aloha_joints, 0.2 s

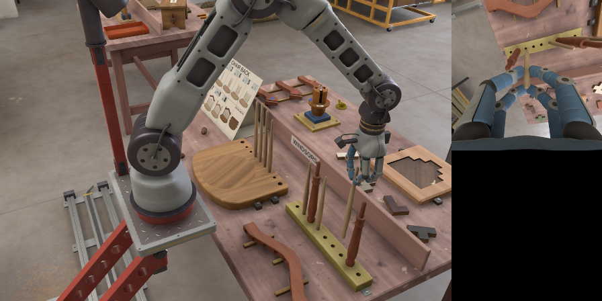R joints 22 28 108 0 44 -100, 666 -199 327, 0 -1 -100, 21 98 -1, 4, tips 19 -9 146, 18 10 146, -18 4 146, -18 -6 146. Torso joints 564. Base. Camera -4 -823 1012, 34 75 -57, 91 -42 -2
[0.386, 0.488, 1.883, -0.007, 0.768, -1.739, 0.03, 0.019, -0.009, 0.146, 0.018, 0.010, 0.146, -0.018, 0.004, 0.146, -0.018, -0.006, 0.146, 0.564, 0.000, 0.000, 0.000]

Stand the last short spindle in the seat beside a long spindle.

[0.369, 0.481, 1.896, -0.007, 0.762, -1.897, 0.00, 0.019, 0.004, 0.139, 0.018, -0.010, 0.135, -0.018, -0.018, 0.134, -0.018, 0.016, 0.134, 0.564, 0.000, 0.000, 0.000]
